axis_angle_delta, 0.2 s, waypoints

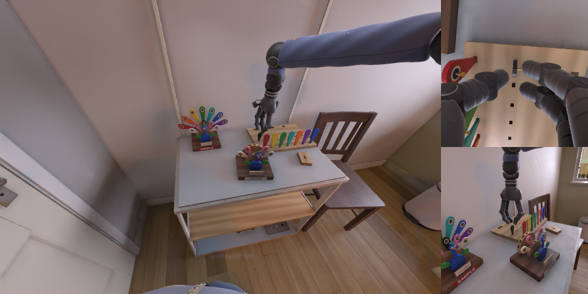R 850 -113 876, -5 5 -100, 94 33 -3, 14, tips 0 -19 176, 15 18 178, -15 17 178. Base. Camera 140 9 1336, 74 12 -66, 15 -99 0

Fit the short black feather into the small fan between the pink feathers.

position: 0.1 0.1 -0.8; rotation: 0.98 0.21 -0.01 0.6; gripper: 1.3; thumb: 0.0 0.1 0.0; index: 0.0 -0.1 0.0; middle: 0.0 0.0 0.0
base: 0.0 0.0 0.0
